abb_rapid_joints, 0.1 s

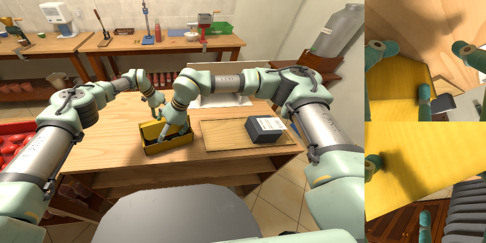R joints 91 23 -93 107 -115 79 29, 473 20 970, 8 34 -94, -83 -49 -25, 108, tips 0 -64 146, 51 34 146, -52 30 146. L joints 85 10 -103 42 -77 76 -1, 650 18 899, -2 -47 -88, 100 -4 0, 75, tips 0 45 147, 39 -22 147, -39 -24 147. Torso joints 379. Base. Camera 106 -8 1414, 68 -6 -73, -9 -100 0
T_ROB_R: MoveAbsJ [91.2,23.1,-93.3,106.6,-114.8,78.8,29.4], vmax, fine, tool0;
T_ROB_R: g_MoveTo 107.7;
T_ROB_R: Set_thumb [0.0,-64.5,145.8];
T_ROB_R: Set_index [51.5,33.6,146.3];
T_ROB_R: Set_middle [-51.6,29.8,146.4];
T_ROB_L: MoveAbsJ [85.4,9.7,-103.1,42.1,-77.4,76.5,-0.8], vmax, fine, tool0;
T_ROB_L: g_MoveTo 74.8;
T_ROB_L: Set_thumb [0.0,45.3,146.5];
T_ROB_L: Set_index [38.9,-22.5,146.5];
T_ROB_L: Set_middle [-39.2,-24.0,146.7];
Set_torso [379.4];
Set_base [0.0,0.0,0.0];

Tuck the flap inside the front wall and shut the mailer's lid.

T_ROB_R: MoveAbsJ [95.3,15.8,-99.2,102.7,-114.3,86.9,27.3], vmax, fine, tool0;
T_ROB_R: g_MoveTo 97.3;
T_ROB_R: Set_thumb [0.0,-51.3,147.2];
T_ROB_R: Set_index [53.5,25.6,146.3];
T_ROB_R: Set_middle [-51.8,30.1,146.4];
T_ROB_L: MoveAbsJ [85.4,9.8,-103.1,42.6,-77.5,76.2,-0.5], vmax, fine, tool0;
T_ROB_L: g_MoveTo 76.9;
T_ROB_L: Set_thumb [0.0,44.9,146.4];
T_ROB_L: Set_index [38.9,-22.9,146.4];
T_ROB_L: Set_middle [-41.1,-25.4,146.8];
Set_base [0.0,-0.2,0.0];
